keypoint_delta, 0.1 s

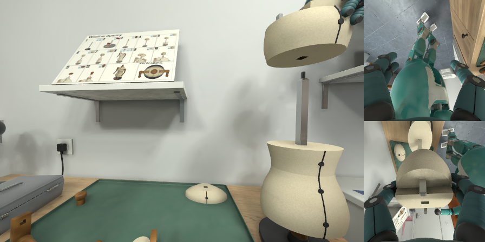R 280 -178 268, -40 92 -4, 11 1 -99, 101, tips 0 -60 146, 12 57 147, -12 58 147. L -300 127 9, 38 88 -28, 57 1 82, 109, tips 0 63 145, 12 -63 147, -12 -62 147. Base. Head -12 2. Camera 1115, 0 3 100, 100 0 0

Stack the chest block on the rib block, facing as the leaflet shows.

R518505501519500501481500529t500539497i500469499m500469499 L500500500502500504497500496t500500500i500500500m500500500 B500500500
